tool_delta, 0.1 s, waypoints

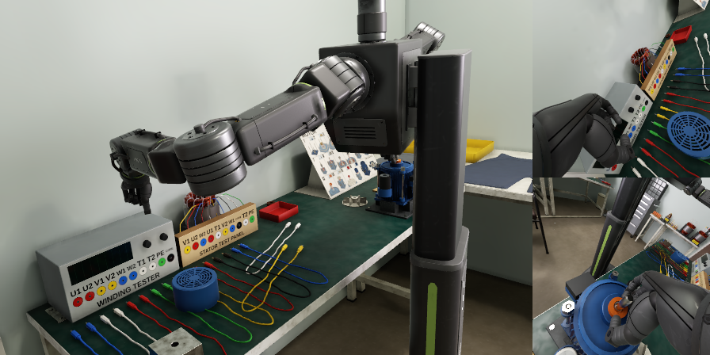R 436 448 1521, 23 97 1, -45 11 -89, 17, tips 15 18 90, 14 58 91, 5 37 57, -8 35 51, -18 33 45. L -312 359 960, 0 100 0, 35 0 -94, 10, tips 14 -23 90, 15 -56 92, 6 -36 63, -9 -34 55, -18 -33 50. Base. Camera 627, -2 29 96, 100 8 0

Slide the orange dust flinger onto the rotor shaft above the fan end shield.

R500500500500500500508t499496500i499509500m500500502r500500502l500500500 L500500500500500500499t500500500i500501500m499500500r500500500l500500499 B500500500
